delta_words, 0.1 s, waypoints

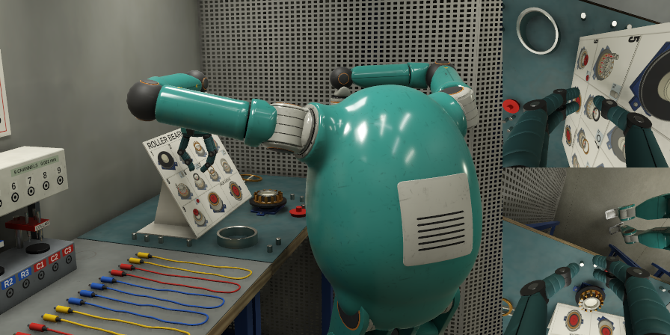R 257 413 1850, -6 100 -7, 9 -6 -99, 19, tips 0 -19 145, 12 17 146, -12 17 146. L -164 397 1678, -1 100 0, -98 -1 20, 20, tips 0 19 146, 12 -17 147, -12 -18 147. Base. Camera 577, -1 24 97, 100 3 0

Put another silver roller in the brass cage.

R left 19 down 25 near 2 tipaway 3 ccw 5 tipright 3 open 1t500500500i500500501m500500501 L right 0 tipaway 0 open 1t500500500i500501499m500499501 B500500500
